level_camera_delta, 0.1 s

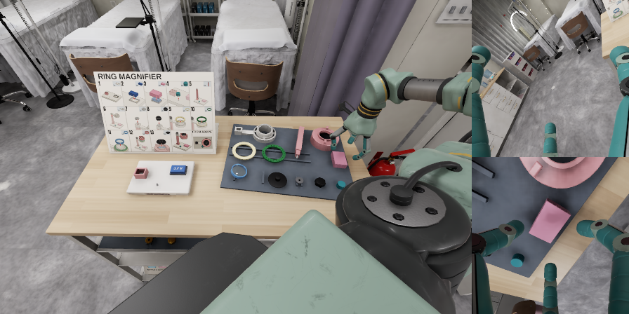R 390 539 515, -1 100 0, 99 1 -13, 71, tips 0 -43 147, 38 22 146, -37 22 146. L -517 303 -202, -41 10 91, 90 19 39, 142, tips 0 82 147, 71 -41 147, -71 -41 147. Base. Head -40 49. Camera 1424, 0 75 66, 100 0 0

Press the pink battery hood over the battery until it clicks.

R503508501500500499501t500500500i500500500m500500500 L500500500 B500500500
